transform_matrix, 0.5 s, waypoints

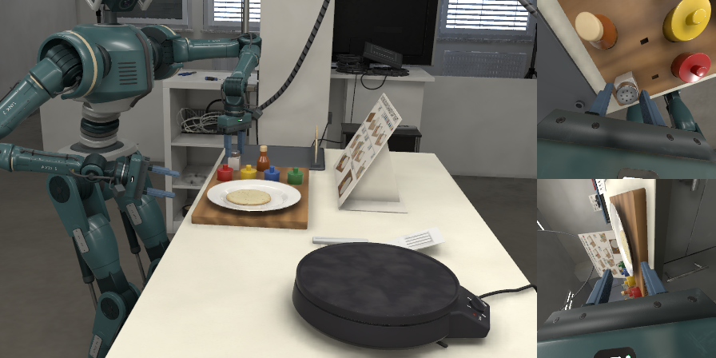R 362 -197 921, 83 51 -24, -20 -12 -97, 50. L 366 164 929, 1 0 -100, -29 -96 0, 47. Base. Camera 1208 -1494 1432, -38 87 -30, 91 41 3
right matrix: 0.526 -0.203 0.826 0.362 -0.851 -0.119 0.512 -0.197 -0.006 -0.972 -0.235 0.921; gripper: 0.050
left matrix: 0.957 -0.291 0.006 0.366 -0.291 -0.957 0.000 0.164 0.005 -0.002 -1.000 0.929; gripper: 0.047
base: 0.000 0.000 0.000

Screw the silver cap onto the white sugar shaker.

right matrix: 0.526 -0.191 0.829 0.362 -0.850 -0.107 0.515 -0.197 -0.009 -0.976 -0.219 0.921
left matrix: 0.745 0.667 0.005 0.366 0.667 -0.745 -0.001 0.164 0.003 0.004 -1.000 0.929
